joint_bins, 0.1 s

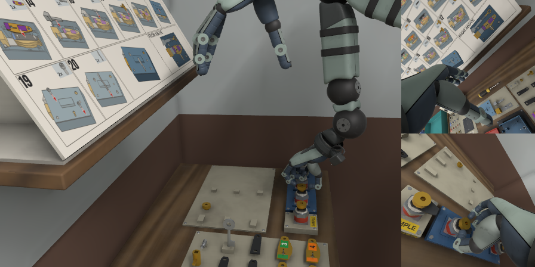R joints 124 34 -15 135 -2 53 -13, 348 -360 853, -1 0 -100, 89 -45 -1, 16, tips 14 19 90, 14 59 91, 6 36 62, -9 34 55. L joints 164 1 45 99 42 -30 6, 487 21 1233, 0 0 -100, -100 0 0, 81, tips 13 10 103, 18 -89 104, 3 -89 105, -11 -90 102. Torso joints 776. Base. Camera 494 501 1320, 10 -93 -34, -99 -9 -6

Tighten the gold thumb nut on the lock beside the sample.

131 137 117 125 101 113 82 51 128 128 128 128 128 128 128 128 128 128 128 128 128 128 128 128 128 128 128 255 128 128 128 128 128 128 128 128 128 128 128 128 128 128 128 128
